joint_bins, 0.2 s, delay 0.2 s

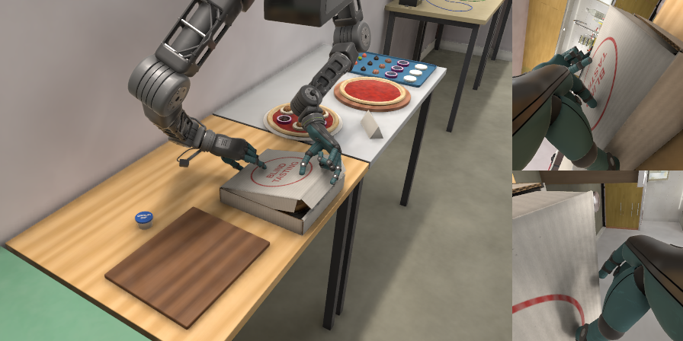R joints -18 14 -81 97 -138 49 39, -125 191 108, 4 79 -61, -100 3 -2, 49, tips 15 3 124, 15 91 126, 6 43 74, -10 41 66. L joints 27 48 -92 92 -73 78 18, 84 168 61, -41 -51 -75, 90 -12 -41, 49, tips 15 -3 125, 15 -91 125, 6 -44 75, -10 -40 66. Torso joints 563. Base. Camera -420 1196 811, 36 -75 -55, -90 -43 0

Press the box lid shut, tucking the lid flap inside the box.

126 129 127 129 104 124 131 129 128 128 128 128 128 128 128 128 128 128 128 128 128 129 128 130 128 127 129 131 128 128 128 128 128 128 128 128 128 128 128 128 128 128 128 128
